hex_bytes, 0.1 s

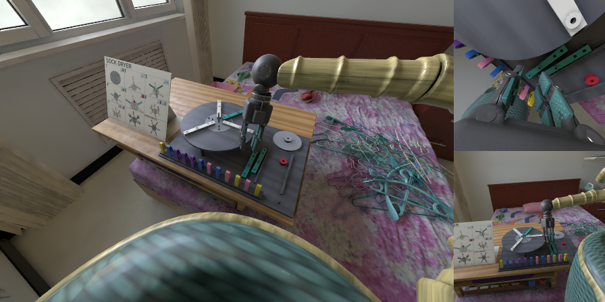R 77 396 373, -16 93 -32, 99 16 -1, 32. Camera 523, 0 76 65, 100 0 0

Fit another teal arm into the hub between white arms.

7998348BA8187B6994B5B
